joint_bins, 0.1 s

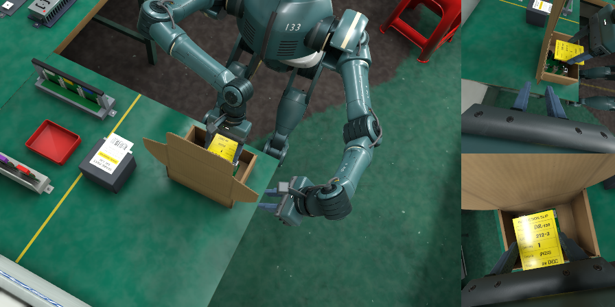R joints 110 9 -99 88 -91 80 79, 502 34 132, 36 2 -93, 1 -100 -1, 79. L joints 88 28 -47 45 -83 106 -67, 604 210 205, 0 -63 -77, -100 0 0, 30. Torso joints 265. Base. Camera 979 218 1173, -42 -14 -90, -45 89 7

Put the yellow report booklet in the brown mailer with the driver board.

124 128 125 124 124 124 125 177 128 128 128 129 128 128 128 69 128 128 128 128
